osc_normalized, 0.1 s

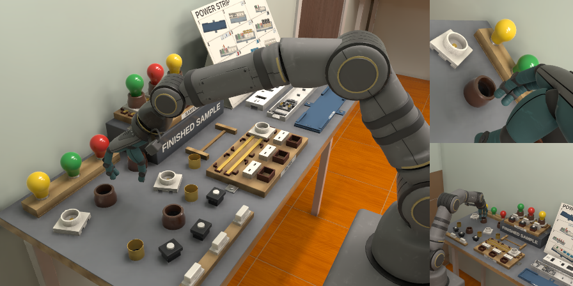R 596 171 65, -1 0 -100, 96 29 -1, 47, tips 13 9 105, 20 69 106, 5 69 106. Base. Camera 92 645 578, 44 -71 -54, -85 -52 0

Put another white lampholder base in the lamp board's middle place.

[0.048, 0.127, -0.014, -0.003, 0.005, 0.017, -0.18, 0.000, 0.000, 0.000, 0.000, 0.000, 0.000, 0.000, 0.000, 0.000, 0.000, 0.000, 0.000]
